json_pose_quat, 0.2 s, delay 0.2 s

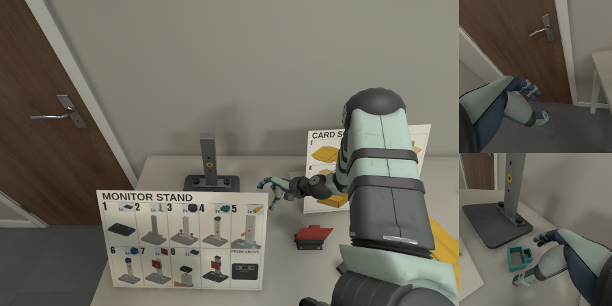R 435 -312 68, 6 50 -87, 100 -9 2, 75, tips 13 -5 105, 20 83 105, 5 83 105, -8 34 55. L 505 394 214, 15 -40 -91, -96 -27 -4, 34, tips 13 -16 104, 20 -62 105, 5 -62 106, -8 -34 55. Base. Head -24 46. Camera 128 -33 692, 63 -29 -72, -41 -91 0
{"right": {"position": [0.435, -0.312, 0.068], "rotation": [0.169, -0.711, -0.654, -0.196], "gripper": 0.075, "thumb": [0.013, -0.005, 0.105], "index": [0.020, 0.083, 0.105], "middle": [0.005, 0.083, 0.105], "ring": [-0.008, 0.034, 0.055]}, "left": {"position": [0.505, 0.394, 0.214], "rotation": [0.115, 0.774, -0.594, 0.183], "gripper": 0.034, "thumb": [0.013, -0.016, 0.104], "index": [0.020, -0.062, 0.105], "middle": [0.005, -0.062, 0.106], "ring": [-0.008, -0.034, 0.055]}, "base": [0.000, 0.000, 0.000], "head": [-0.422, 0.798]}

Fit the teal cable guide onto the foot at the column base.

{"right": {"position": [0.435, -0.314, 0.064], "rotation": [0.163, -0.788, -0.539, -0.250], "middle": [0.005, 0.082, 0.105]}, "left": {"position": [0.505, 0.394, 0.213], "thumb": [0.013, -0.015, 0.104]}, "head": [-0.420, 0.798]}
